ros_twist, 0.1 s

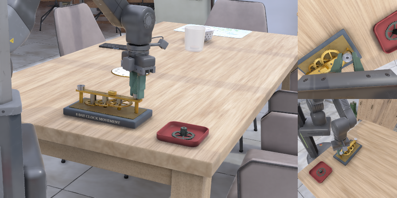R 276 -441 852, 0 0 -100, -94 -35 0, 25. Base. Camera -1093 -39 1301, 90 -29 -31, -29 -95 4

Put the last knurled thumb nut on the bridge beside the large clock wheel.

twist: {linear: {x: -0.004, y: 0.001, z: -0.006}, angular: {x: 0.00, y: 0.00, z: 0.00}}
gripper: {position: 0.019}
cmd_vel: {linear: {x: 0.000, y: 0.000}, angular: {z: 0.00}}
